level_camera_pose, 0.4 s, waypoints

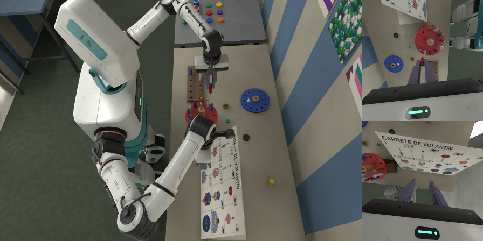R 8 911 339, 0 100 0, -4 0 -100, 48. L 55 920 691, -1 100 1, -100 -1 -3, 13. Base. Camera 1226, -7 87 49, 100 8 0
R502728335500600500496500400048 L514730423499600501400499497013 B500500500

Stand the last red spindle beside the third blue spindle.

L518741408500600500400500504008
